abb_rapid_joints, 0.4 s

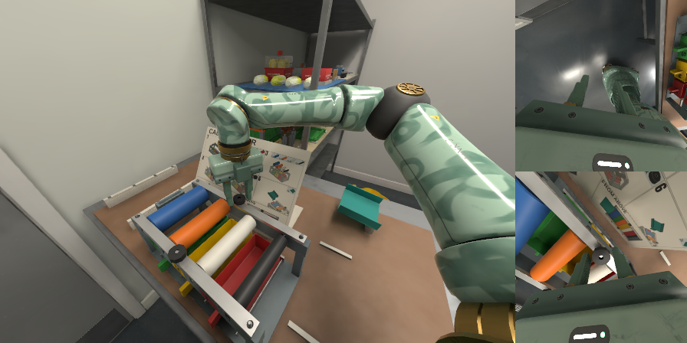R joints 125 36 -102 102 -106 106 -149, 502 -154 178, -1 0 -100, -3 -100 0, 40. L joints 135 67 -94 114 -120 138 -5, 420 326 260, -1 0 -100, -4 -100 0, 44. Torso joints 235. Base. Head -28 33. Camera 190 -42 469, 74 -39 -55, -47 -88 0
T_ROB_R: MoveAbsJ [124.7,35.7,-102.1,101.7,-105.6,106.4,-148.6], vmax, fine, tool0;
T_ROB_R: g_MoveTo 39.6;
T_ROB_L: MoveAbsJ [134.5,66.8,-94.2,113.7,-119.7,137.7,-4.7], vmax, fine, tool0;
T_ROB_L: g_MoveTo 44.0;
Set_torso [235.3];
Set_base [0.0,0.0,0.0];
Set_head [-28.0,33.1];

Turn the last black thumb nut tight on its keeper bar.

T_ROB_R: MoveAbsJ [122.1,36.2,-98.6,102.0,-108.7,109.1,-101.0], vmax, fine, tool0;
T_ROB_R: g_MoveTo 27.6;
Set_base [0.1,-0.2,0.0];
Set_head [-27.9,33.1];
